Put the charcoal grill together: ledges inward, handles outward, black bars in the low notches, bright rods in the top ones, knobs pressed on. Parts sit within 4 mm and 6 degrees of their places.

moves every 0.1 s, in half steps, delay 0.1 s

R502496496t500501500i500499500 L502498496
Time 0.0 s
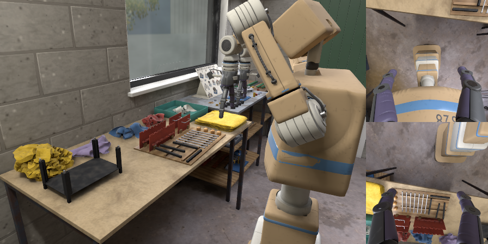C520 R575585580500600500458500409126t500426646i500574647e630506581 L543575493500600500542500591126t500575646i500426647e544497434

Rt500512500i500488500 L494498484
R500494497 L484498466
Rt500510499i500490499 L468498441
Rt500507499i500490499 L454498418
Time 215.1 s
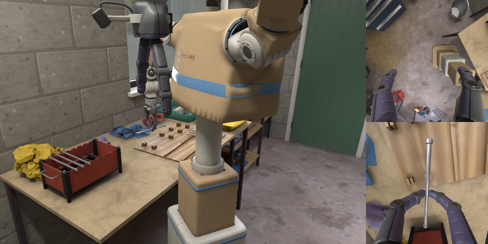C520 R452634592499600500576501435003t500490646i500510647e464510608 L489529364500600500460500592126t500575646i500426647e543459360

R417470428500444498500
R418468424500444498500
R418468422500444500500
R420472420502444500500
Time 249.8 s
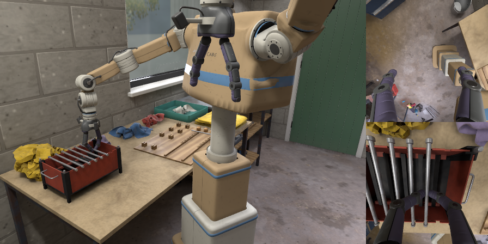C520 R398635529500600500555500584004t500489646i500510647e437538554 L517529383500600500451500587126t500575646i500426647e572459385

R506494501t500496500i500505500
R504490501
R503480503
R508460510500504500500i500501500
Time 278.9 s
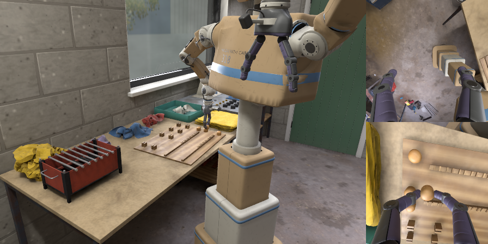C520 R533652650500600500462500408022t500481645i500520646e503538637 L549529399500600500448500585126t500575646i500426647e602459402

B545511534
B548512537
B549512537
B549512537
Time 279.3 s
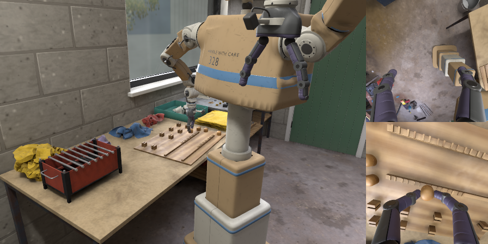C520 R506652631500600500472500404022t500481645i500520646e477538615 L547529382500600500439500579126t500575646i500426647e600459392

B548511537
B546511536
B540510531
B536509527
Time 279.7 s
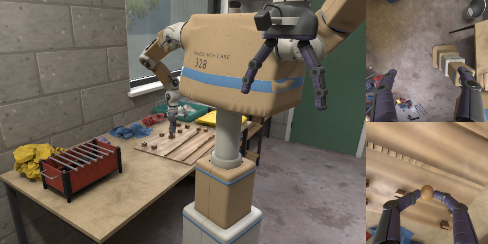C520 R481652610500600500481500402022t500481645i500520646e454538591 L547530367501600500431500573126t500575646i500426647e599459382

B530507523
B521505517
B514503511
hold
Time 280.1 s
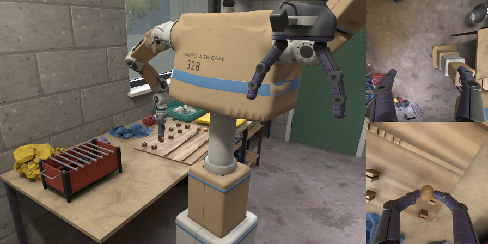C520 R469651598500600500487500401022t500481645i500520646e444538578 L548530358500600500428500569126t500575646i500426647e600459376

hold
hold
hold
hold
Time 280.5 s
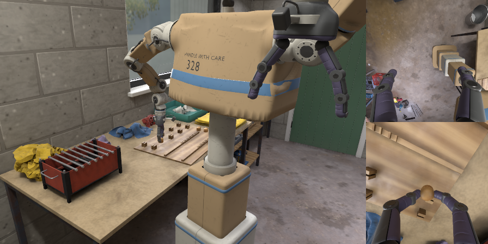C520 R469652598500600500487500401022t500481645i500520646e443538577 L548529359500600500428500569126t500575646i500426647e599459376

hold
hold
hold
R501494498
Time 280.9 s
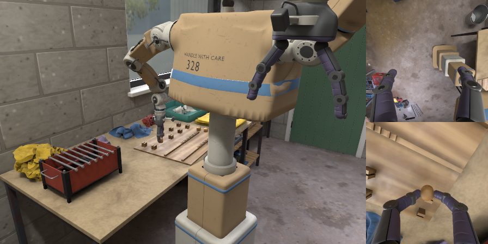C520 R469652598500600500487500401022t500481645i500520646e443538577 L548529359500600500428500569126t500575646i500426647e599459376

R490478489500502500500
R474460477500504500500
R449456456500506500500
R430460437500508500500
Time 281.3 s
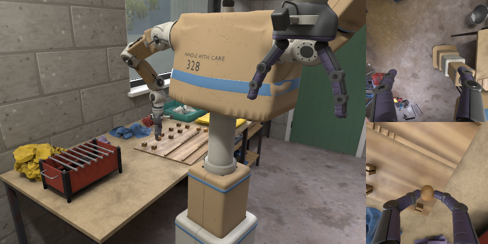C520 R463646593500600500484500401022t500481645i500520646e438529577 L548529359500600500428500569126t500575646i500426647e599459376

R421464425498510499500
R420462422498510499500
R425462423500510500500
R425462423500510500500
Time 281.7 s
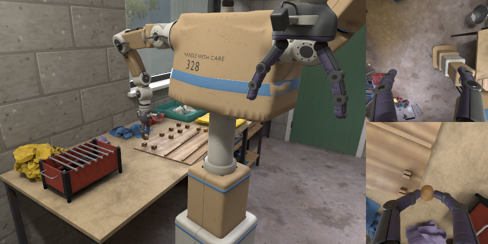C520 R447638577500600500477500403022t500481645i500520646e432514575 L548529359500600500428500569126t500575646i500426647e599459376

R428462422500508500500
R428462418498510499500
R433462416498510499500
R436464416500510500500
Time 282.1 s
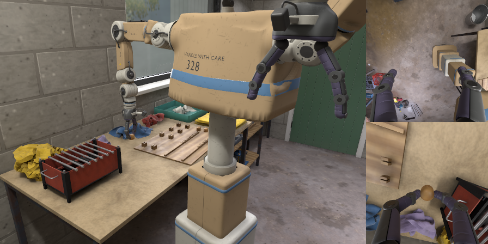C520 R432631561500600499471499404022t500481645i500520646e432506574 L548529359500600500428500569126t500575646i500426647e599459376

R436464413500510500500
R439470410500510500500
R441478407500510500500
R442486405500508500500
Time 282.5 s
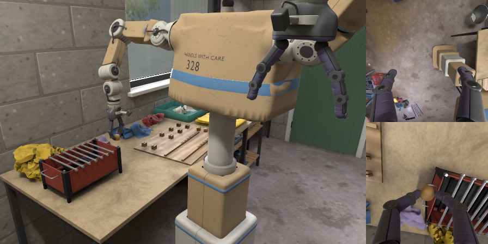C520 R418625542500600499464499407022t500481645i500520646e429510572 L548529359500600500428500569126t500575646i500426647e599459376

R443490403500508500500
R446494403502510501500
R449494398502510501500
R453492400500510500500e467562422
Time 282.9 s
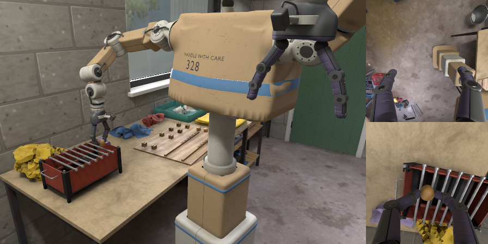C520 R406624521500600499458499409022t500481645i500520646e424524563 L548529359500600500428500569126t500575646i500426647e599459376

R456492397500510500500e468550413
R457492396502510501500e469544403
R463494394502508501500e470528394
R466494393500510500500e471508388
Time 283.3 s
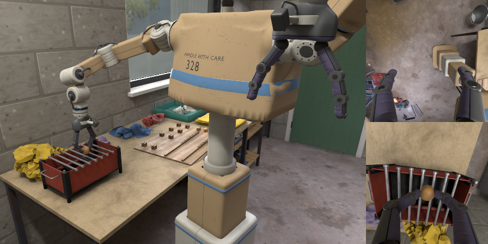C520 R397623499500600499451500413022t500481645i500520646e417533543 L548529359500600500428500569126t500575646i500426647e599459376

R467492392499510502500e476496381
R468492397501508503500e488496383
R475504417501506503500
R485518447501506503500
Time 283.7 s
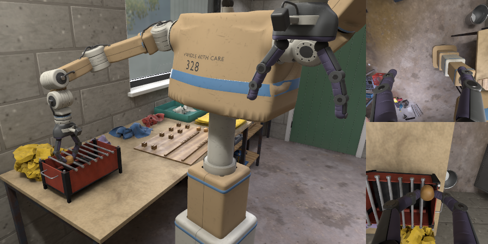C520 R390623478500600500446500416022t500481645i500520646e414533521 L548530358500600500428500569126t500575646i500426647e600459376

R494516475
hold
hold
hold
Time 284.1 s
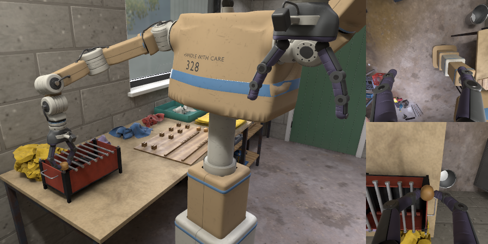C520 R388626475499600500445499417022t500481645i500520646e415534516 L548529359500600500428500569126t500575646i500426647e600459376

hold
hold
hold
hold
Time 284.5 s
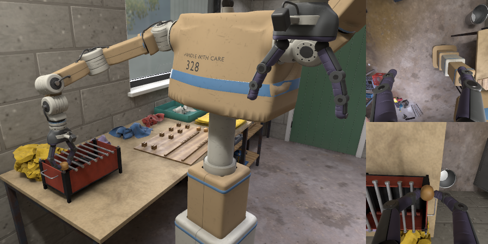C520 R388626475499600500445499417022t500481645i500520646e415534516 L548529358500600500428500569126t500575646i500426647e600459376

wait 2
R502500501498500499500
R500504500498500496500
R500508500
R500508500
